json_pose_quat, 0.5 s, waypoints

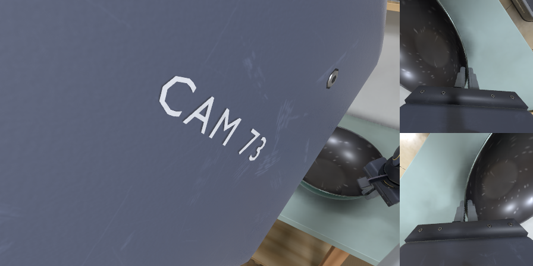R 617 -278 84, 27 10 -96, 61 75 26, 6. L 615 -35 83, 26 -11 -96, -60 76 -25, 7. Base. Camera -37 -104 746, 64 38 -67, 51 -86 0
{"right": {"position": [0.617, -0.278, 0.084], "rotation": [0.112, 0.343, 0.928, 0.097], "gripper": 0.006}, "left": {"position": [0.615, -0.035, 0.083], "rotation": [0.106, -0.336, 0.931, -0.097], "gripper": 0.007}, "base": [0.000, 0.000, 0.000]}

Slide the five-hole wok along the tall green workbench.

{"right": {"position": [0.510, -0.107, 0.084], "rotation": [0.120, 0.470, 0.871, 0.076], "gripper": 0.005}, "left": {"position": [0.579, 0.122, 0.083], "rotation": [0.090, -0.190, 0.972, -0.106], "gripper": 0.005}}
